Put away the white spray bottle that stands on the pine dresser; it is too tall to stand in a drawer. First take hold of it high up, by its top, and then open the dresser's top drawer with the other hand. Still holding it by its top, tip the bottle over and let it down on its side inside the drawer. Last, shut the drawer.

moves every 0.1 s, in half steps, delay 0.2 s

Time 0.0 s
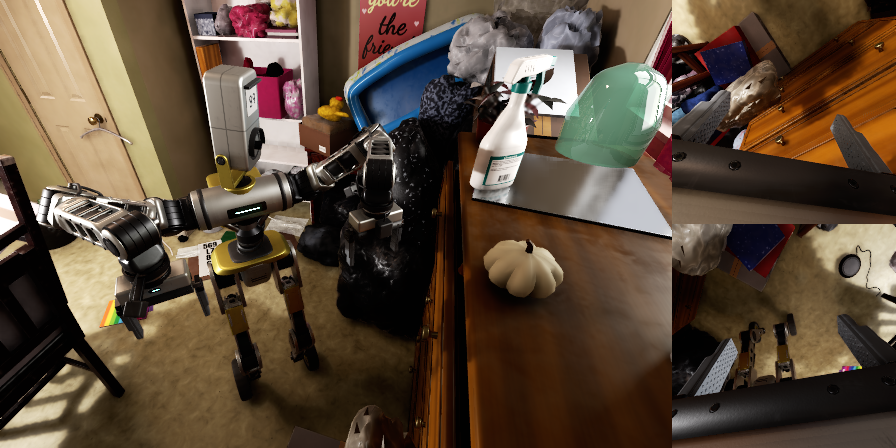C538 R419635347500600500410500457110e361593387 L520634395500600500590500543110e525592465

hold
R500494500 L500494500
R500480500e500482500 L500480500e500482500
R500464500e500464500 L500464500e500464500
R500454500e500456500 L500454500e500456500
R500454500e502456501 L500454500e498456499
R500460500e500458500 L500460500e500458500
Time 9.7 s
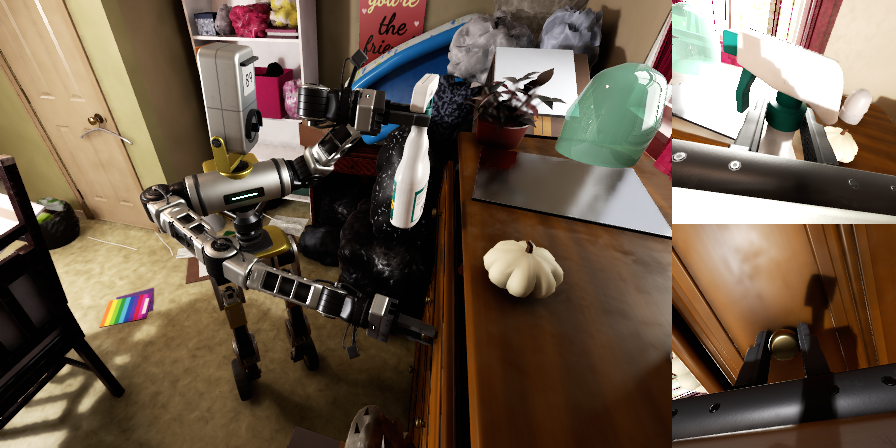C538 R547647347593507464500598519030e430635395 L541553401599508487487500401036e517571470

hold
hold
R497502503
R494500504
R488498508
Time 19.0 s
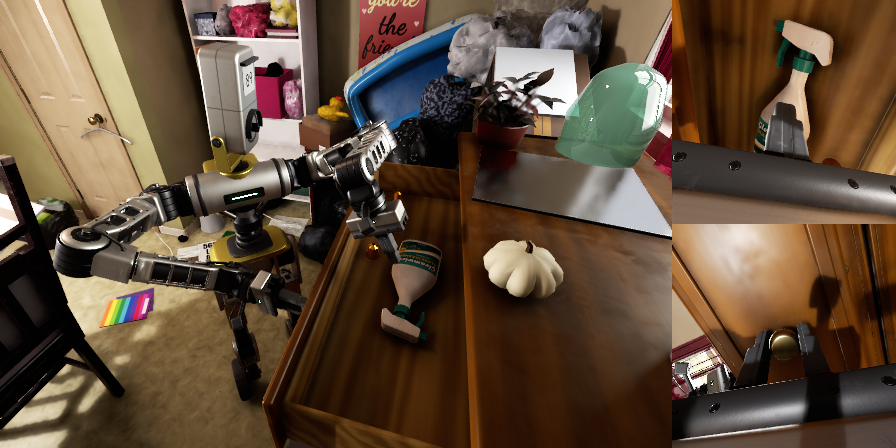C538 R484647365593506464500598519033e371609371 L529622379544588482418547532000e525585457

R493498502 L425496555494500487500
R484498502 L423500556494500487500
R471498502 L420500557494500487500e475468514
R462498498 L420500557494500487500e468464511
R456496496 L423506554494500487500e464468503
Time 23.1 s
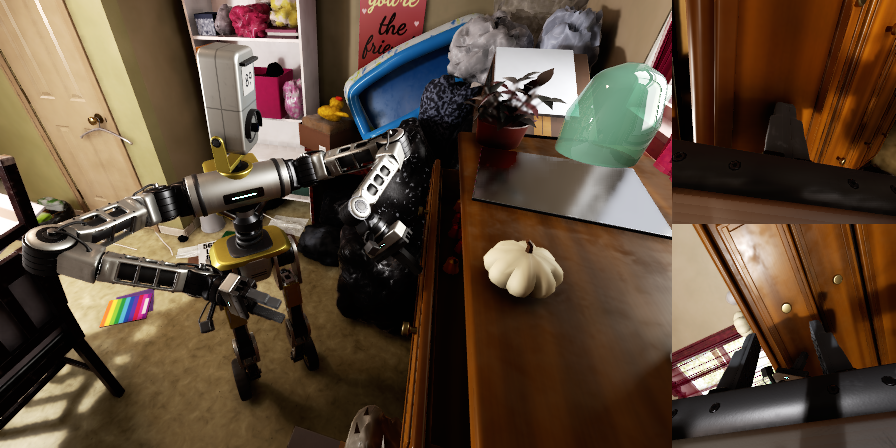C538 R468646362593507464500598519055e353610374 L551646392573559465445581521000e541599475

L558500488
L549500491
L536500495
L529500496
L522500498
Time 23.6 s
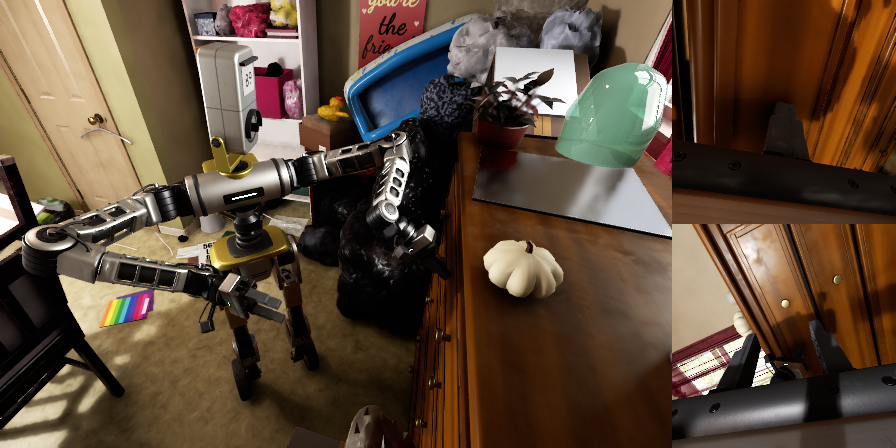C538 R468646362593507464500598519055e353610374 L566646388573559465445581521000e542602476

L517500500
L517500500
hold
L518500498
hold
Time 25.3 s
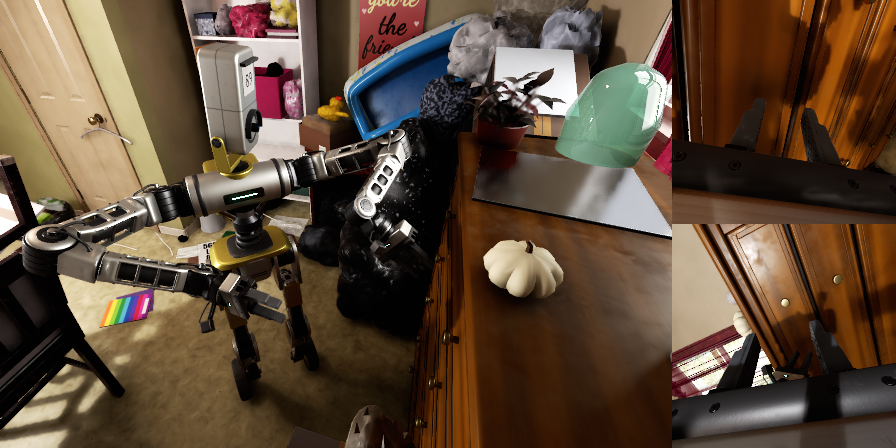C538 R468646362593507464500598519055e353610374 L551645392574558465445581520054e541600476

L494502500
hold
L500500500
hold
hold
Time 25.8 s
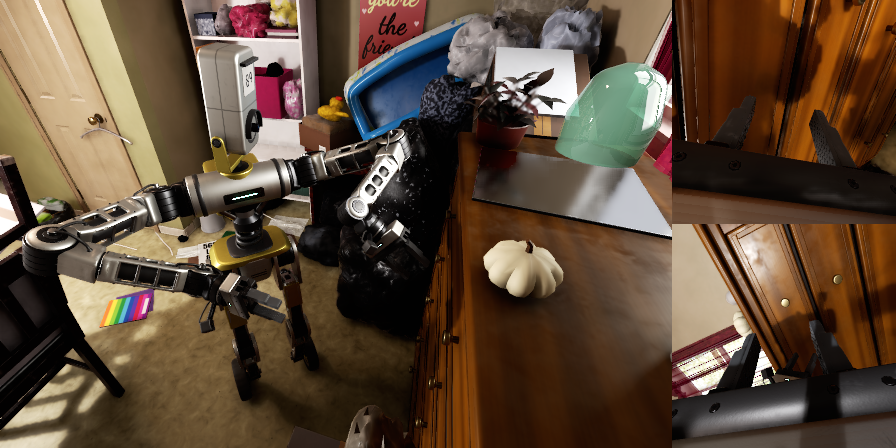C538 R468646362593507464500598519055e353610374 L548646393574558466445581520060e541599475

hold
hold
hold
hold
hold
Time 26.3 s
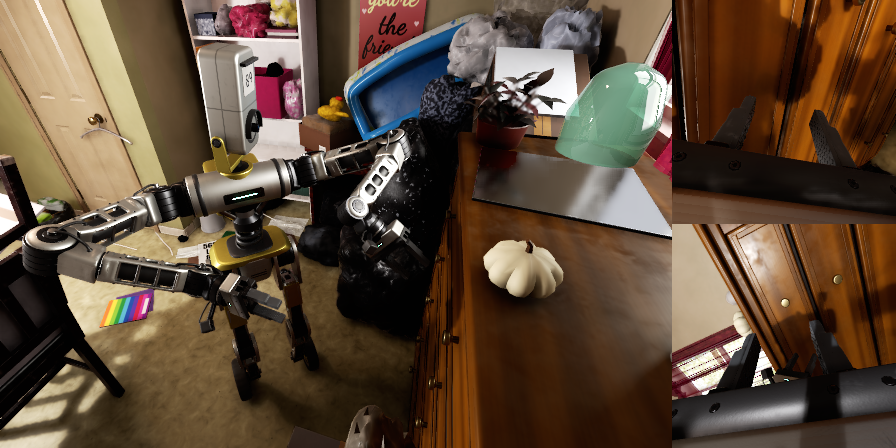C538 R468646362593507464500598519055e353610374 L548646393574558466445581520060e541599475

hold
hold
hold
hold
hold
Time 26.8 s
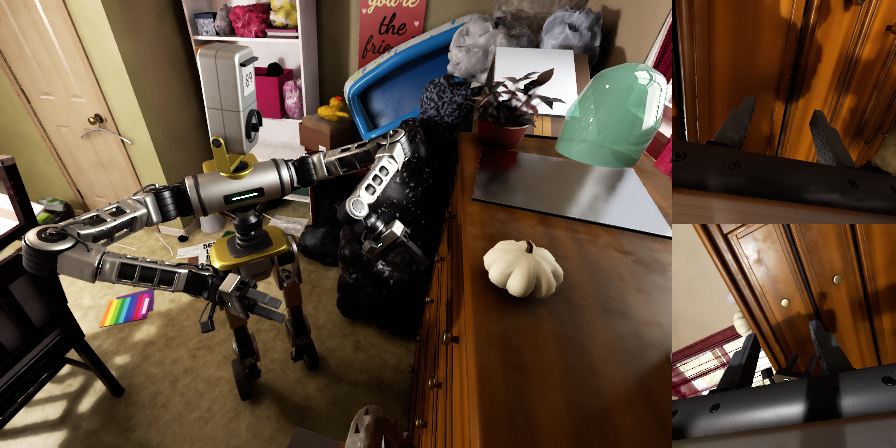C538 R468646362593507464500598519055e353610374 L548646393574558466445581520060e541599475

done
